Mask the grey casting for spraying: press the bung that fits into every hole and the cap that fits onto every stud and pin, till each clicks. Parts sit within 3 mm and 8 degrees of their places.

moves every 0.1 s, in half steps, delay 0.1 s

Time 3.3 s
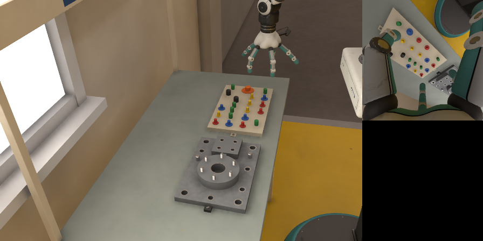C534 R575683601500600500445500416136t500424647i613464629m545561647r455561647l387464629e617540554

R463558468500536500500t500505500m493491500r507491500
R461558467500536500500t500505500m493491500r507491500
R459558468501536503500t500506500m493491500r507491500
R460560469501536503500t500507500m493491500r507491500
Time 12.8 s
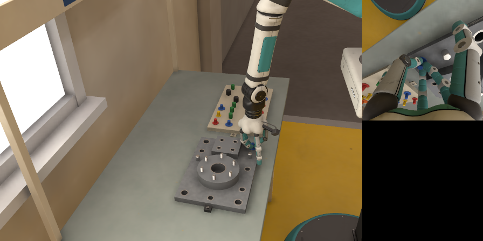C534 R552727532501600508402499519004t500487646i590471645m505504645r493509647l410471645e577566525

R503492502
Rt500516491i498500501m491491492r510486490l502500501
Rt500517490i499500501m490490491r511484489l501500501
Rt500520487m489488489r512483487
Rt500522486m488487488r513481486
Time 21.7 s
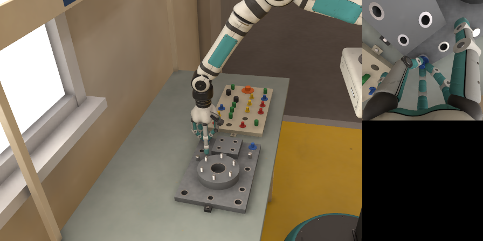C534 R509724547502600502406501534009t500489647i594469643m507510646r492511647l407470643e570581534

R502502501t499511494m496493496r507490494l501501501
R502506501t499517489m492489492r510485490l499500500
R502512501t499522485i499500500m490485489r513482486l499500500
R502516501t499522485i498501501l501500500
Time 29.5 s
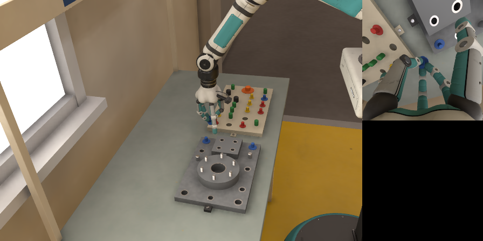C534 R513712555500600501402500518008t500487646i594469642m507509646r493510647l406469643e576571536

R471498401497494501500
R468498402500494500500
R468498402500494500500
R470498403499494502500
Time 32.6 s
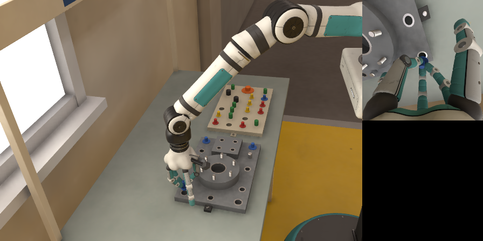C534 R487719478500600500400500503008t500487646i593470643m507509647r493510647l407470643e566594497

R501516503503500502500
R502518501
R502514501
R502510501
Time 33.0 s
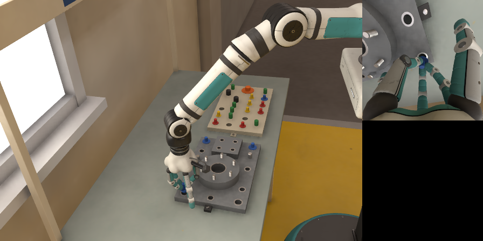C534 R487723478499600502400499503008t500487646i593470643m507509647r493510647l407470643e566597497

R503508502
R502504501
R502502501
R503502502
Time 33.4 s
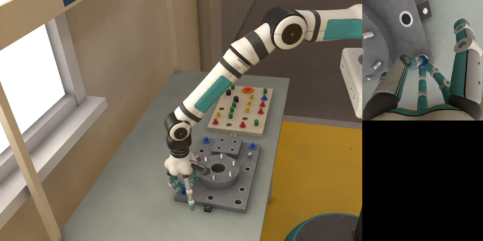C534 R487724478499600502400499503008t500487646i593470643m507509647r493510648l407470643e566599497

Ri500499500r504493496
Ri499500500m497496497r504492495l501501501
Rt500507496i498500501m496495497l503501501
R502502501t500510495m495494496r506490494l502501501
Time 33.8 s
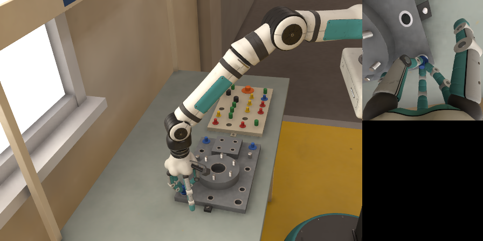C534 R487725478499600502400499503008t500487647i592470644m506509646r493509647l407470643e566599497

R502506501t500516490i501500500m492489492r509485490l499500500
R503510502t500521486i500501500m489486489r512482486l499500500
R503514502i499501500l501500501
R503516502
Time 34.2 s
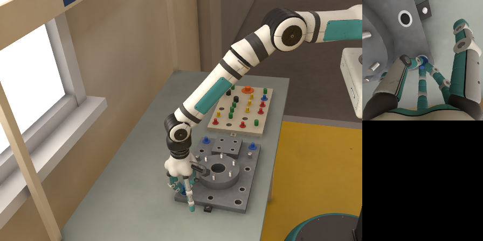C534 R487726478499600502400499503006t500488646i592471644m506508646r493509647l407470644e565600497

R505518503i498500501
R505524503
R505528503m490485488r513483487
R507530504
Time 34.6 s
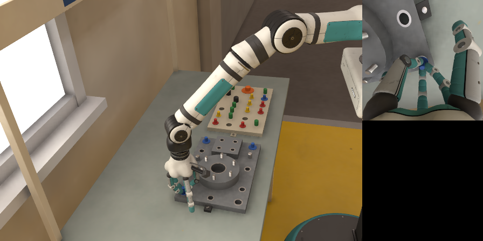C534 R487728478499600502400499503006t500488646i590471645m506508645r493509646l409470645e565602496

R505522503
hold
R505512503
R503502504
R503496504
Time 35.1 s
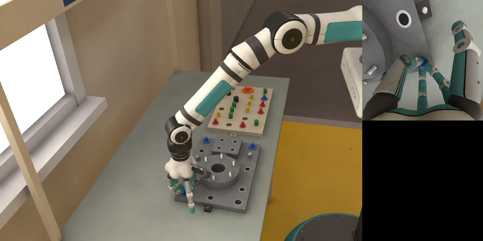C534 R487727478499600502400499503006t500488646i590471645m506508645r493509646l409470645e565602496

R503494504
hold
hold
Rt500511494m494493495r506491494
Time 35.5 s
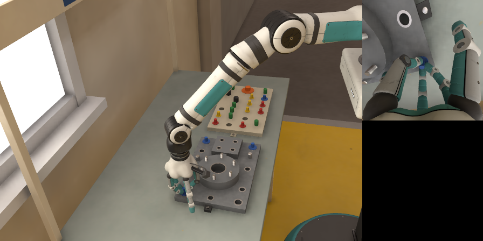C534 R487727478499600502400499503006t500488646i590471645m506508645r494509647l409470645e565601497

R502498501t500499500m499500500r500499500
Rm500501500r499500500
R503496502r500501500
R503486502t500500499m500501499r500501499
R503472504m500501499r500501499
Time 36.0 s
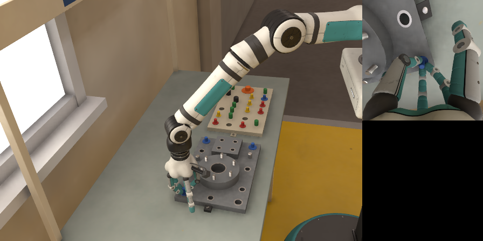C534 R487726478499600502400499503011t500485647i590471645m507510646r492511647l409470645e565600497

R508454511t500496499i502500499m503504499r497504499l499500499
R516442520t500491500i512496493m506508500r494508500l489496493
R532442545t500493500i515495491m505507501r495507500l487496492
R546450569t500496501i515495490l485495490
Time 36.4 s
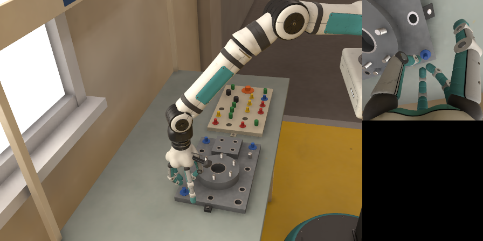C534 R490715483499600502400499503025t500478646i599468640m511515645r488516646l401468640e568587499

R556464584i512496491m502503501l488496491
R560480589i509497493l491497492
R562492590i506498495l494498495
R561496592i503499497
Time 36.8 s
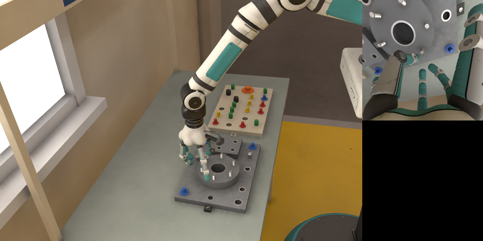C534 R502711502499600501400499503029t500477647i612464630m513518646r487518646l389464631e572573509

R561498592
R561498592
R561498592i503499497
R559498591
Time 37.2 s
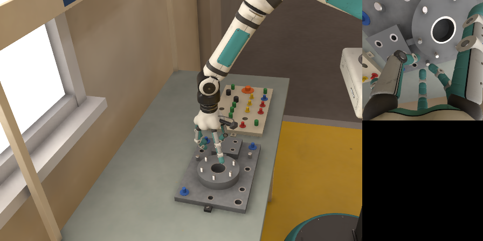C534 R515710522499600501400499503029t500477647i610464632m513518646r487518646l387463629e576565520

R560498589499500497500
R562498590
R561498592i502499498
R561498592
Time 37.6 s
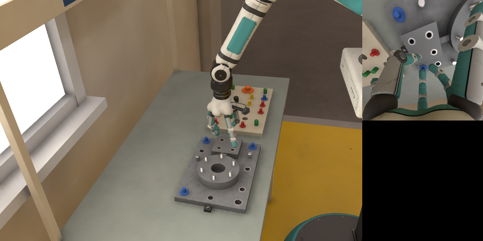C534 R528710541500600501400500503029t500477647i612464630m513518646r487518646l388463630e581561531

R561498592i501500499
R562500590
R560500589
R559498591
